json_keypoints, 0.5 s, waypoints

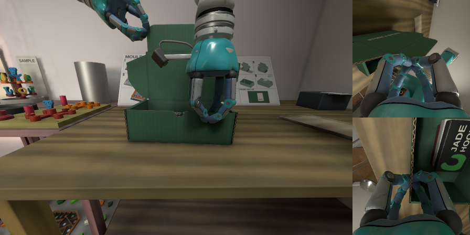R 388 -60 59, 0 -1 -100, 69 -72 1, 1, tips 0 -7 118, 8 0 119, 0 7 120, -9 0 120. L 523 77 249, -2 -85 -53, 71 -38 59, 1, tips 0 7 117, 6 0 115, 0 -7 117, -8 0 117. Base. Head 0 17. Camera 170 1 126, 96 0 -30, 0 -100 0
{"right": {"points": [388.1, -58.7, 178.8, 381.1, -53.0, 58.7, 395.4, -67.9, 58.9], "thumb": [0.0, -7.2, 118.4], "index": [7.8, 0.0, 119.5], "middle": [0.0, 7.0, 119.8], "ring": [-9.3, 0.0, 119.9]}, "left": {"points": [524.7, 178.8, 312.2, 529.9, 72.9, 255.1, 515.1, 80.7, 243.0], "thumb": [0.0, 7.4, 117.0], "index": [6.4, 0.0, 115.2], "middle": [0.0, -6.7, 117.3], "ring": [-7.7, 0.0, 117.4]}, "base": [0.0, 0.0, 0.000], "head": [-0.001, 0.300]}

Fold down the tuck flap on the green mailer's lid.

{"right": {"points": [387.6, -57.9, 175.4, 379.8, -52.2, 55.4, 393.9, -66.4, 55.5], "thumb": [0.0, 14.3, 100.0], "index": [-25.5, 0.0, 86.7], "middle": [0.0, -26.2, 85.8], "ring": [25.5, 0.0, 85.6]}, "left": {"points": [503.7, 174.7, 307.3, 517.9, 68.9, 251.5, 506.5, 76.8, 237.2], "thumb": [0.0, -7.7, 106.1], "index": [-16.7, 0.0, 97.3], "middle": [0.0, 18.3, 95.3], "ring": [18.4, 0.0, 95.5]}}
